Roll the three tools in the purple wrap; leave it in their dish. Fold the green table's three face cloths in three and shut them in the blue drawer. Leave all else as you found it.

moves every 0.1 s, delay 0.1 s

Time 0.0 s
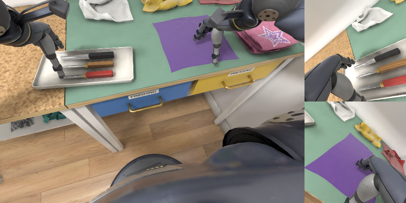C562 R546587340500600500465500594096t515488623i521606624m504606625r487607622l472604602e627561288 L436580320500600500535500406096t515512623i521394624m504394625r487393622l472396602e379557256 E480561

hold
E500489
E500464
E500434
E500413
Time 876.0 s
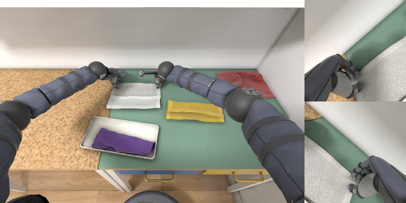C552 R508649388498600503491497599012t514533625i521561626m504560625r487559622l473562609e564583303 L452650388502600504492504400015t515469624i521439626m504440625r487439622l472437609e404589296 E505552

Rt501507499i500494500m500495500r500494500l500495500 Lt500496500i500506500m500505500r500505500l500505500
Rt501507499i500494500m500495500r500494500l500495500 Lt500496500i500506500m500505500r500505500l500505500
Rt500506500i500493500m500495500r500494500l500494500 Lt500496500i500506500m500505500r500506500l500505500
Rt500503500i500493499m500494500r500494500l500494500 Lt500495500i499506499m500505500r500506500l500505500
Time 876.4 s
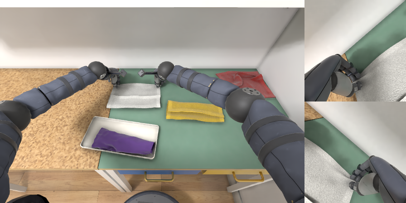C552 R508649388498600503490497599003t515537625i521555626m504555626r487552622l472556609e564583303 L452650388502600504492504400005t515466624i522446626m504446625r487446622l472444609e404589296 E505552

Ri500492498m500493499l500494500 Lt500495500i499507498m500505500r500506500l500505500
Ri500496499m500492499 Lt500493499m500506499l501505500
Rt501514496i499493498m500496498 L500502500t500492498m500503499
Rt501523492i499489496m501495496 Lt501484495i499510497m501505497
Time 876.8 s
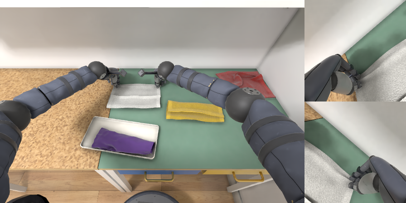C552 R508649388498600503490496599001t515536626i521552626m504552627r487547622l472550610e564583303 L452649388502600504492504400002t515466625i521448626m504449627r487452622l472449609e404589296 E505552

Rt502529489i499485494m501493495 Lt502477491i499514495m501507496
Lt502476491i499515494
Ri497486494
Rm500494497 Lt502475491m501508496
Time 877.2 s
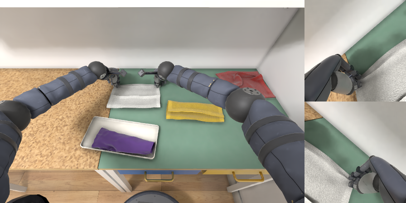C552 R509649388498600503491496599000t517539626i525551626m504551625r487547622l472549609e564583303 L452649388502600504492504400001t516465625i523449626m504449626r487453622l473451609e404589296 E505552

hold
hold
hold
Rt502525490
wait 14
R502496498501500500500 L499496498
R502490495 L499490495501500499500
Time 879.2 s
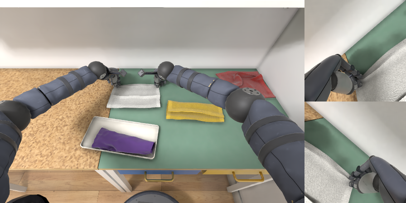C552 R509649387497600504490496599000t515540625i523553626m504550625r487547622l472549609e565583303 L452649387502600504491504400000t516464625i526449626m504449626r487453622l473451609e404589296 E505552

R502486493501500501500 L499487493
R501485491502500502500 L498486491501500498500
R501485490502500502500 L498486490502500498500
R500486489502500501500 L499487489503500499500
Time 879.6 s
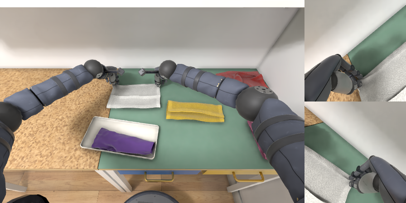C552 R509644384496600506490494599000t515540625i523553626m504550625r487547622l472549609e571581303 L452644385505600506492506401000t516464625i526449626m504449626r487453622l473451609e400588293 E505552

R500488488503500501500e516501496 L499488488503500499500
R500491487503500501500 L498490487503500498500
R500493486503500501500 L498492486503500499500
R500494485503500501500 L499494485502500499500
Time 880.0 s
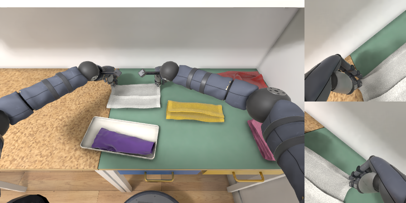C552 R509639379494599510491489599000t515540625i523553626m504550625r487547622l472549609e577581301 L451639379506599511492511401000t516464625i526449626m504449626r487453622l473451609e394587289 E505552

R500496484502499501500 L499496484502500499500
R500497483502499502500 L499497483503500499500
R500499483502500502500 L499498483503501499500
R500501483503500501500 L499500484503501498500e489497489
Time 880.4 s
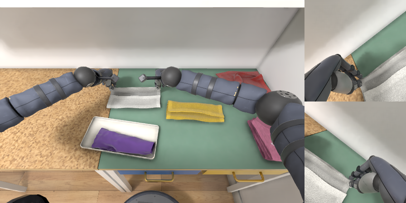C553 R509637372492599514490485598000t515540625i523553626m504550625r487547622l472549609e584582299 L451637372508599515492515402000t516464625i526449626m504449626r487453622l473451609e389587284 E505552

R500503484503500501500 L499503484503500498500
R499505484503500501500 L499506484502500499500
R500507484503500501500 L499507484502500499500
R500507485502500501500 L499507485503500499500
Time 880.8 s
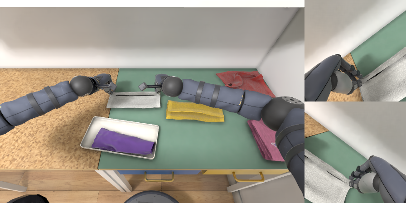C552 R509639364490598520491479597000t515540625i523553626m504550625r487547622l472549609e589586296 L450639365510598519492520402000t516464625i526449626m504449626r487453622l473451609e384587277 E505552

R500508486502500501500 L500508486503500499500
R499509486503499500500e503499499 L499509487503500500500
R497510487503499500500e500473511 L499510487503500500500
R498510489503500500500e491449522 L500511488503501499500
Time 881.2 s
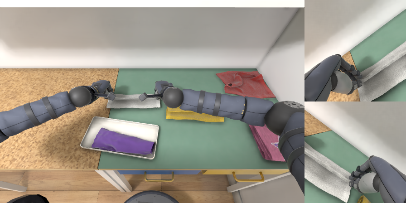C552 R508643358489597523490475596000t515540625i523553626m504550625r487547622l472549609e590583297 L450643359510597524492525403000t516464625i526449626m504449626r487453622l473451609e382589272 E505552

R501507493e491458517 L500508492
Re497482506 L499503497500500500500
R502501499
hold
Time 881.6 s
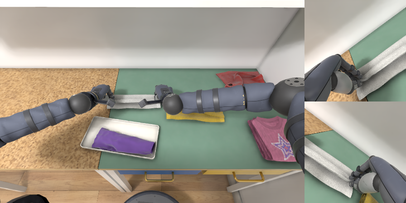C552 R508644357489596525491474596000t515540625i523553626m504550625r487547622l472549609e588572301 L450645357511596525492526404000t516464625i526449626m504449626r487453622l473451609e381589270 E505552

hold
hold
hold
hold
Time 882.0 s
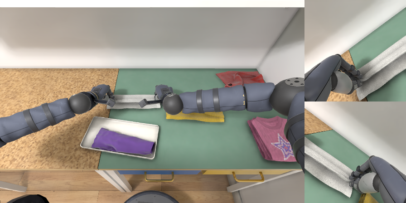C552 R508644357489596525491474596000t515540625i523553626m504550625r487547622l472549609e588572301 L450645357511596525492526404000t516464625i526449626m504449626r487453622l473451609e382589270 E505552

L500500500
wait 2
Rt502522492i497487495m501496498r500502500l500502500 Lt501479492i494512495m500506497r500499500l499498500
R500500500t501508496i498498498m500505499r499511501l498509501 Lt500491496i495501499m500496499r500492500l498492501
Rt500490499i499512501m500515501r500519500l499520501 Lt499507499i497487500m500486500r499482501l498480501
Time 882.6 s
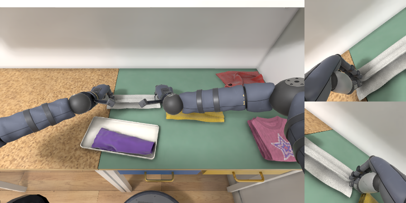C552 R508644357489596525491474596000t515540625i523553627m504551625r487547622l473549609e588572301 L450645357511596525492526404000t516464625i525449626m504449626r487452622l473451609e381589270 E505552

Rt500482500i499512499m500519501r500520499l500521500 Lt500514499i499482500m501483499r500479500l500479500
Rt500480500i498516499m500515500 Lt500517500i499482500l501486499
Rt500489500i499510499r500507500l501506499 L500500500t500509500i499490499m500491499r501492499l501493499
Ri499505499l501502499 Li500497499m500496500
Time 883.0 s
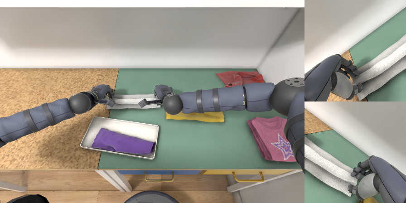C552 R508644357489596525491474596031t515523625i521569626m504570625r487569621l472572610e588572301 L450645357511596525492526404032t515477624i521430626m504432625r487430622l472428610e381589270 E505552

Rt500500499
Rt500501500l500501500
hold
hold
